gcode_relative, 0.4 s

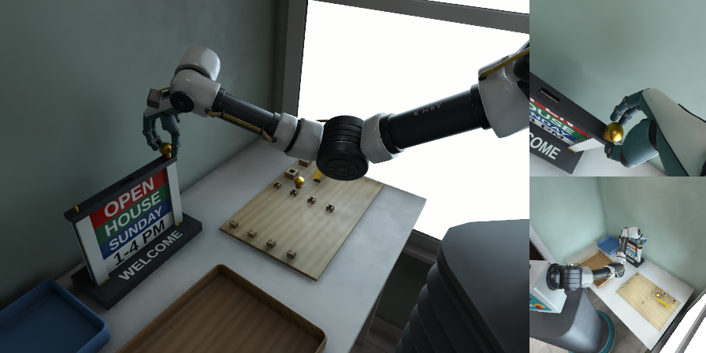R 571 -524 257, -1 0 -100, 79 -61 -1, 33, tips 14 22 125, 25 70 126, 6 70 125, -10 41 59, -22 41 51. Base. Camera 438 218 698, -11 -81 -58, -99 11 3

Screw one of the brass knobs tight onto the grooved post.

G91 G1 X-0.1 Y0.4 Z0.5 A-0.1 B-0.2 C39.5 S33.9
M100 (index) -1.0 0.7 0.0
M100 (ring) 0.1 0.2 4.0
M100 (little) 0.2 -1.1 4.6
